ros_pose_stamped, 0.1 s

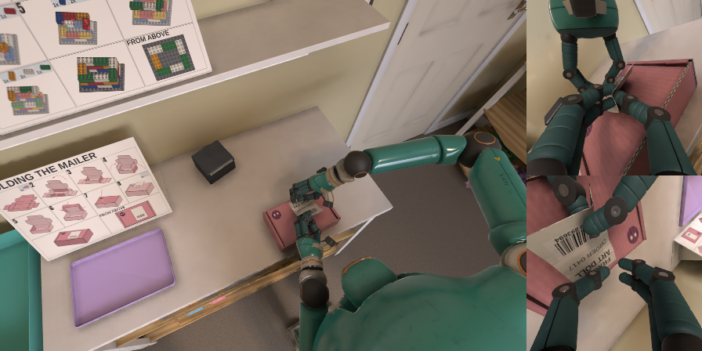R 458 -6 99, 20 57 -80, 27 75 60, 12, tips 0 -15 145, 12 14 147, -12 14 147. L 385 -3 101, 86 -44 -26, -49 -57 -66, 0, tips 0 7 144, 12 -5 146, -12 -5 146. Base. Camera 169 238 891, 45 -19 -87, -41 -91 -1
right_pose: {position: {x: 0.4581, y: -0.0061, z: 0.0991}, orientation: {x: 0.161, y: 0.934, z: 0.314, w: 0.052}}
right_gripper: {position: 0.0116}
right_thumb: {thumb_x: 0.0000, thumb_y: -0.0149, thumb_z: 0.1455}
right_index: {index_x: 0.0115, index_y: 0.0137, index_z: 0.1468}
right_middle: {middle_x: -0.0115, middle_y: 0.0140, middle_z: 0.1466}
left_pose: {position: {x: 0.3851, y: -0.0028, z: 0.1015}, orientation: {x: -0.650, y: 0.454, z: -0.603, w: 0.086}}
left_gripper: {position: 0.0000}
left_thumb: {thumb_x: 0.0000, thumb_y: 0.0074, thumb_z: 0.1444}
left_index: {index_x: 0.0115, index_y: -0.0049, index_z: 0.1460}
left_middle: {middle_x: -0.0115, middle_y: -0.0046, middle_z: 0.1461}
base: {forward: 0.0000, left: 0.0000, turn_left: 0.000}

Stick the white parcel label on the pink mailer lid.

right_pose: {position: {x: 0.4581, y: -0.0069, z: 0.0994}, orientation: {x: 0.161, y: 0.934, z: 0.314, w: 0.052}}
right_gripper: {position: 0.0118}
right_thumb: {thumb_x: 0.0000, thumb_y: -0.0152, thumb_z: 0.1456}
right_index: {index_x: 0.0115, index_y: 0.0145, index_z: 0.1471}
right_middle: {middle_x: -0.0115, middle_y: 0.0139, middle_z: 0.1467}
left_pose: {position: {x: 0.3849, y: -0.0031, z: 0.1017}, orientation: {x: -0.650, y: 0.454, z: -0.604, w: 0.086}}
left_thumb: {thumb_x: 0.0000, thumb_y: 0.0059, thumb_z: 0.1442}
left_index: {index_x: 0.0115, index_y: -0.0030, index_z: 0.1458}
left_middle: {middle_x: -0.0115, middle_y: -0.0034, middle_z: 0.1457}
base: {forward: -0.0001, left: 0.0002, turn_left: 0.000}
